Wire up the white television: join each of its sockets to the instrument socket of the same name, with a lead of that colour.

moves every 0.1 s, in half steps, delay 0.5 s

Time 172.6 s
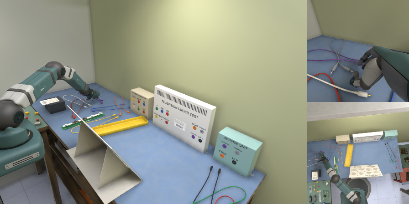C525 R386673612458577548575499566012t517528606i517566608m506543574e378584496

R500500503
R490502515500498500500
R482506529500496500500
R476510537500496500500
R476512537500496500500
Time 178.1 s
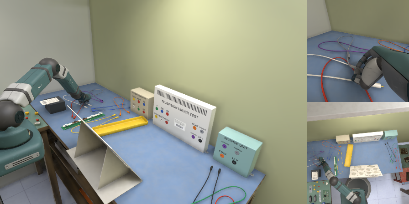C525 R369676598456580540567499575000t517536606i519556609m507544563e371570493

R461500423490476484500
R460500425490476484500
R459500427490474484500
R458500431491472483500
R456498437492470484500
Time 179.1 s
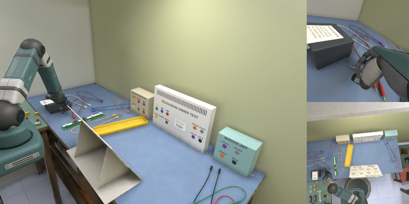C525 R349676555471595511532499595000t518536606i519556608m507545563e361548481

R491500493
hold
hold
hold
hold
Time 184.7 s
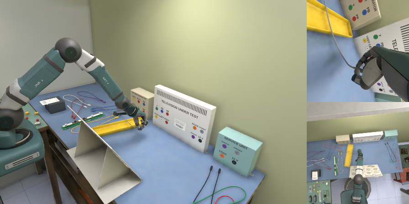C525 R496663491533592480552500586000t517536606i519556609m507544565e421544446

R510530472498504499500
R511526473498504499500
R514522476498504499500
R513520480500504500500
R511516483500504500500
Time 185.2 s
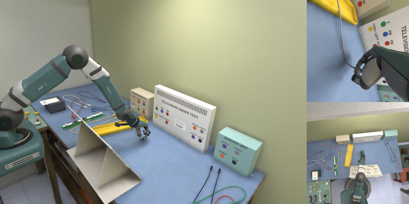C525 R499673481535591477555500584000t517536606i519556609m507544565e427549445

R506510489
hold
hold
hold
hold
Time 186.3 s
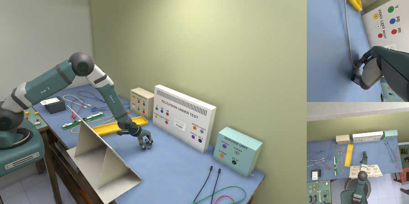C525 R503680474534591475558500581000t518535607i519556608m507544565e431554443

Rt500497499i499505499m500500506
Ri499501500m500500506
hold
Rm500500503
R497494500
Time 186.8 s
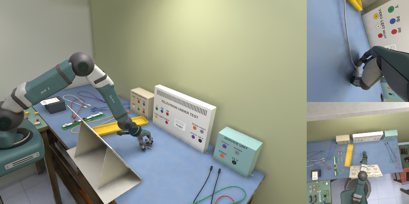C525 R503680474534591475558500581012t517527607i518565608m507544567e431554443

R495484503
R493472505
R493462505500498500500
R495456503
R496456502
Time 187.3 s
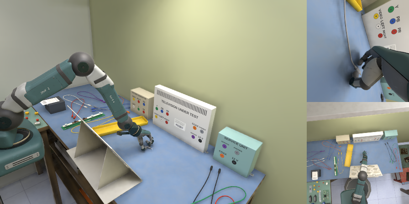C525 R502680474534591475558500581013t517527606i517566608m507544574e431554443

R500468500
hold
R500498500
R500500500
hold
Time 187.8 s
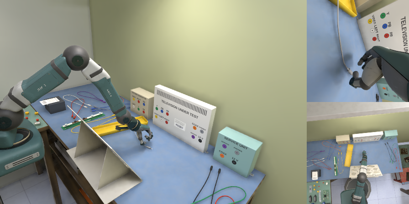C525 R501670475535591476557500582013t517527606i517566608m507544574e426546442

R493490509502500501500t500505500i500495500
R478470531505500504500
R463460553508500506500
R454464568511500509500t500499500
R448478576513500510500t501502499i501496498m500500498
R444494581513500510500t500498500i500498500m499500500
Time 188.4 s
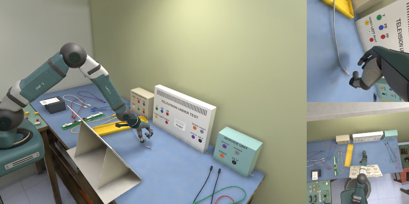C525 R501668476535591476557500582013t517527606i517566608m507544574e425545441

R441502584513500510500t501503498i501495498m500500498
R440506585513500513500t500501501i500502501m500500501
R440506585512500514500t500501501
R440506585510500513500
R440506585510500513500
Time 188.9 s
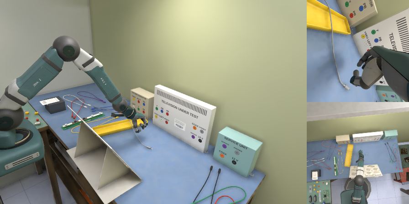C525 R489660492528595484557497582005t518532606i518560607m507544573e416539447

R440508585510500513500
R439506587510500513500
R439506587510500513500
R439508584510502513500
R440512585509502515500
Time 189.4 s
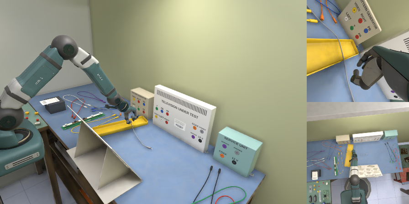C525 R473662515517598495558495582005t518533607i518561608m506544574e411541456

R440516585507502513500
R440518585507502513500
R440522583507502513500
R441528581506504515500
R446532575504504514500
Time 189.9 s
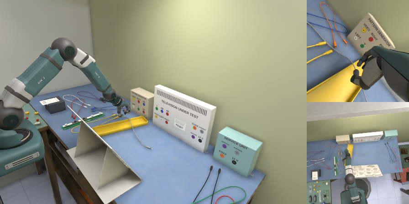C525 R457664538504600503559495580005t518533607i518562608m506544574e406547467

R452534564504504511500
R465526544505502507500
R484512520
hold
hold
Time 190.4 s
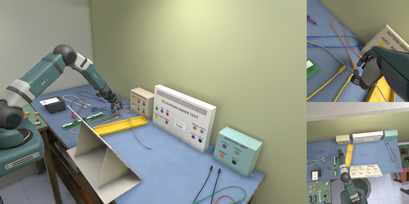C525 R441670561491599509562499579005t518533607i518562608m506544574e401557478

hold
R489506514500498500500
R480514528500496500500
R480522528500496500500
R484524520
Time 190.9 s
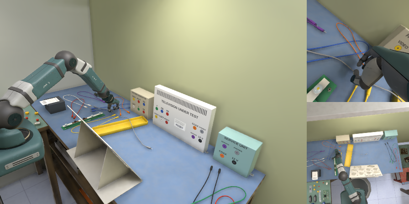C525 R435675569487599511563500578005t518533607i518562608m506544574e399562482

R490522510500498500500
R496518505
hold
hold
hold
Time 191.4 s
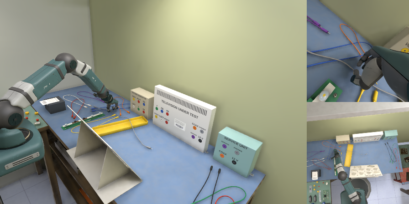C525 R432678573486598510561500580005t518533607i518562608m506544574e398567485

Rt500505500i500495500
hold
Ri501495500
Ri501495500
Ri501495500
Rt500501500i500495500
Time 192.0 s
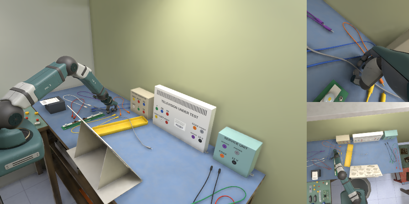C525 R431681574486598510560500580005t518533606i518561608m506544574e398569486

Rt500502500i501495499
Rt500504499i501495498
Rt500505499i501495498
Rt500501499i500498499
Rt500504497i500495497m500500499
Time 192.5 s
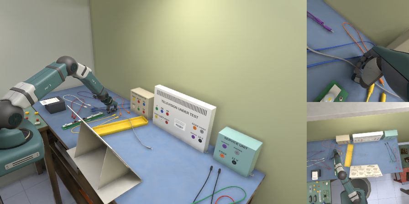C525 R431681574486598510560500580000t518537607i519554609m506544574e398569486

R500502500t500503498i500496497m500500497
hold
Rm500500497
Rm500500497
Rm500500497
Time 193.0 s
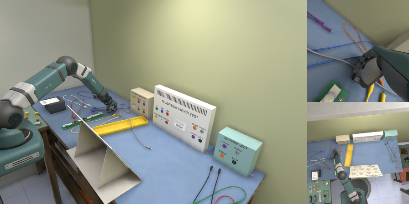C525 R431681574486598510560500580000t518538607i520552609m506544574e398569486

Rm500500497
R500498500
R497484498
R491464498
R482444504500498500500
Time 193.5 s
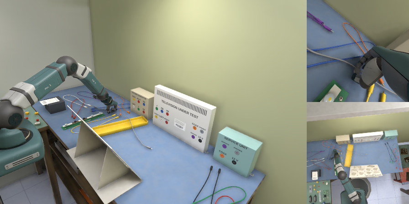C525 R431681574486598510560500580000t518538607i519552608m507544569e398569486

R473430512500496500500t500504498
R462420516500492500500
R457412522500492500500i501496498m500500499
R457408522498492499500
R458408521498490499500
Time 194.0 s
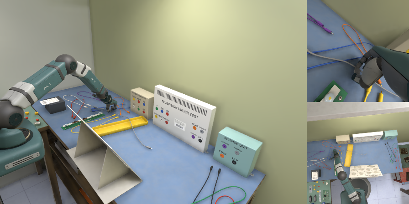C525 R429676574486598511560500580000t518538607i519552608m507544567e396564484

R467404512498488496500i501495497m500501499
R478402503495486493500
R489404491493486492500t500505498
R499410482496488492500m500500499
R517432462496494492500
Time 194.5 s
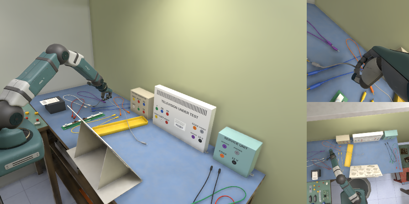C525 R419653579486599509554500584000t518538607i519552608m507544566e389551479

R536454442495498493500m500500499
R547470428497502495500t500505497m500500499
R552478418497506495500m500500499
R555482414497506495500t500506497i501494496m500500499
R557482418497506495500
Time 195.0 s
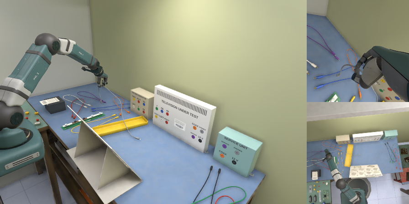C525 R416628577492600505544499590000t518538607i520552608m507545565e386539469

R552484424495506496500t500507497i501493496
R544486435495506496500m500500499
R528492461
R513496487
hold
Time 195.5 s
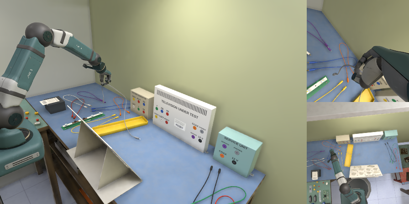C525 R430621556498600502547499588000t518538607i520552608m507545564e387528455

hold
R501500498
hold
hold
hold
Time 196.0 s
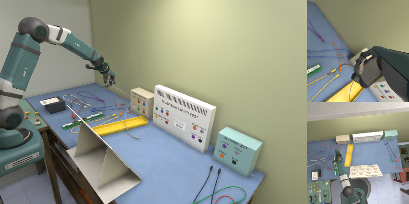C525 R437618545500600500550500587000t519538607i522551608m507545563e387525450

hold
hold
hold
hold
hold
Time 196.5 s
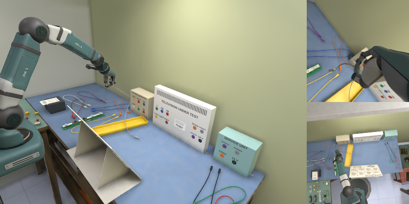C525 R437618545500600500550500587000t519538607i522551608m507545563e387525450

hold
hold
hold
hold
hold
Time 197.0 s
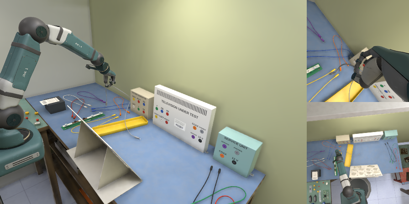C525 R437618545500600500550500587000t519538607i522551608m507545563e387525450

hold
hold
R513500467503510502500
R526500434505522507500
R535498413507528508500
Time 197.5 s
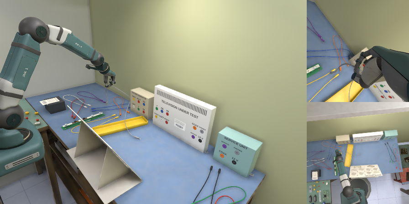C525 R437618545500600500550500587000t519538607i522551608m507545563e387525450

R540500404507530508500
R541500400507532508500
R542500398507534508500
R545502401507534508500
R546502406507534508500
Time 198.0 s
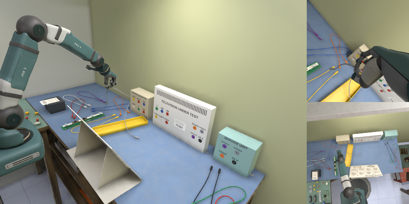C525 R441618536497600503559499581000t519538607i522551608m507545563e386522443

R548502410508534506500
R549504412509534505500
R549506412508534503500
R550504414508534503500
R550506414510534503500
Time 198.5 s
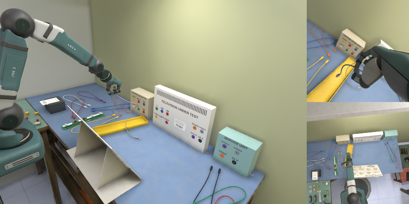C525 R451619510492599512581500559000t519538607i522551608m507545563e383517430

R551506416509534502500
R550504414509534502500
R550504414510534500500
R551506416510534500500
R557510418509534502500
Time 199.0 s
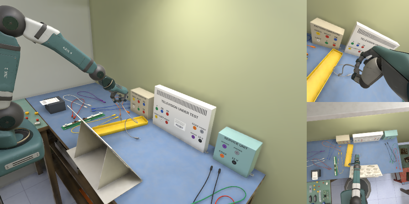C525 R463620488493597523596500529000t519538607i522551608m507545563e382516424

R568512424507530501500
R577516425506528499500
R581518426504526498500
R583518428505524497500
R584518429505524497500
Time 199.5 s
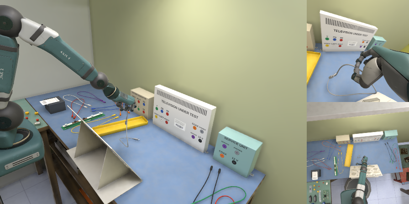C525 R476621467501594533600500498000t519538607i522551608m507545563e385516420

R583520430505522497500
R577522438504518498500
R572522447501514498500
R567526461501510498500
R561528474501506498500
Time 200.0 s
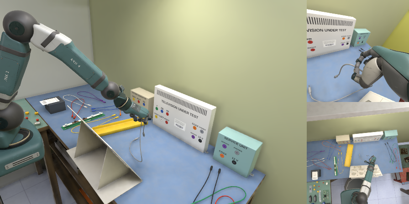C525 R497625448510592538596500473000t519538607i522551608m507545563e400521419

R556528481500504497500
R555528482500504497500
R549526483500504500500
R542522485
R525512491
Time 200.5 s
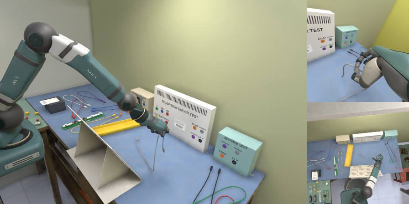C525 R517632435516591539591501459000t519538607i522551608m507545563e415529417

hold
hold
R498498499501500498500
hold
hold
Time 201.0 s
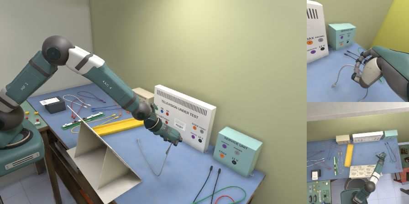C525 R530639431517591538590501457000t519538607i522551608m507545563e425538416

R500500500500500500500
hold
hold
hold
hold
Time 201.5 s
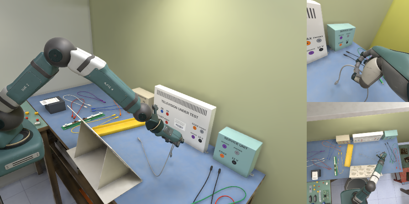C525 R530639431518591538590500457000t519538607i522551608m507545563e425537416

hold
hold
hold
hold
hold
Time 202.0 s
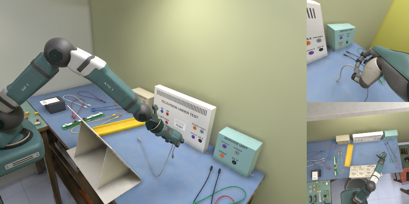C525 R530639431518591538590500457000t519538607i522551608m507545563e425537416

hold
R502518497
R506540492497498500500
R510552487496498502500
R511556486
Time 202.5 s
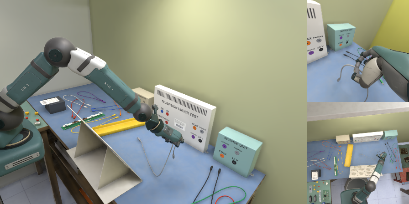C525 R530639431518591538590500457000t519538607i522551608m507545563e425537416

R510558485497500500500
R509556482496500502500
R509552479
R510548477497500500500
R513546477497500500500
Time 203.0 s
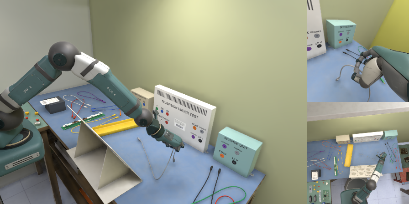C525 R532647429517592537590500457000t519538607i522551608m507545563e430543416

R513548477497502500500
R510546477497502500500
R509542479
R508536483497500500500
R506534487
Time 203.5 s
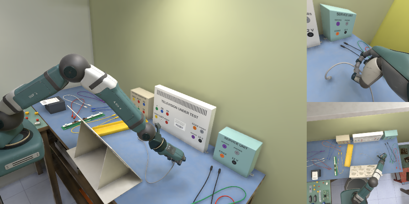C525 R535662424516593534591500457000t519538607i522551608m507545563e437553414

R506532487
R506530487499500502500
R503528490
R503522492
R502512494
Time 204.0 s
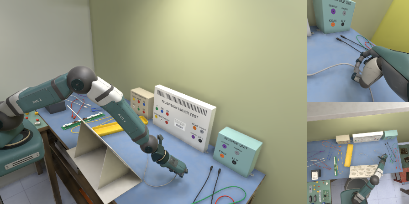C525 R537673419515594532590500457000t519538607i522551608m507545563e442562412

R500504497
R498500499500500500500
hold
R500500500
Rt499502497i498498497m500500503
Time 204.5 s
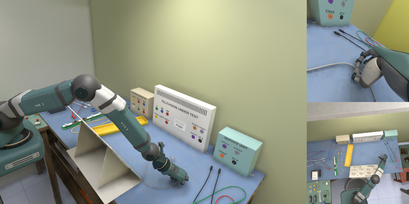C525 R539681416514594531590500457000t519538607i522551608m507545563e445567411

Rt499495500i497507499m500498507
Rt499490500i497513500m500500508
Rt499489501i497514500m500500506
Rt499493500m499500505
Ri499504500
